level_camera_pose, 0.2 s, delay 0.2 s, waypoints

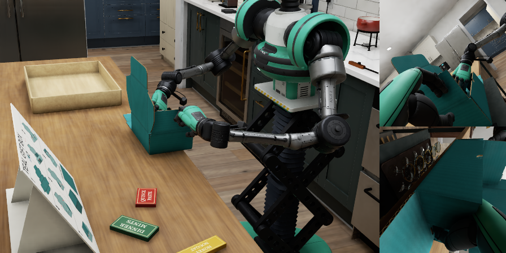R -152 681 1636, -73 63 -26, 35 1 -94, 0, tips 15 39 124, 21 51 126, 4 52 125, -12 50 120, -27 50 108. L 2 597 1425, -37 68 63, 35 73 -59, 37, tips 15 -21 124, 24 -73 125, 6 -73 125, -10 -40 66, -21 -40 59. Base. Camera 1552, 1 39 92, 100 -2 0
R462670659427563474535501406000t500500500i500500500m500500500r500500500l500500500 L501649606463568563535573441037t500500500i500500500m500500500r500500500l500500500 B500500500

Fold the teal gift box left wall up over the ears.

R462673659427563473535501406000t505533483i498480490m501493495r500498499 L496650613469569566529573438035i500500501m500500501l500500499
